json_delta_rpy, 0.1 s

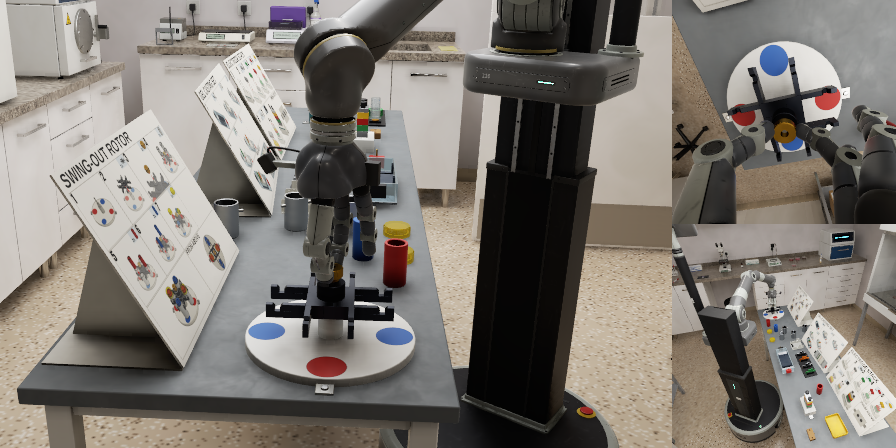R 790 56 121, 0 0 -100, -94 -33 0, 24, tips 0 -24 175, 30 95 176, 0 24 177, -30 94 176. Base. Camera 1545 628 519, -75 -56 -34, -60 80 2

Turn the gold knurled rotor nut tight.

{"arm": {"grip": 0.18, "thumb": {"thumb_x": 0.0, "thumb_y": -1.7, "thumb_z": 0.1}, "middle": {"middle_x": 0.0, "middle_y": 1.1, "middle_z": 0.1}}}
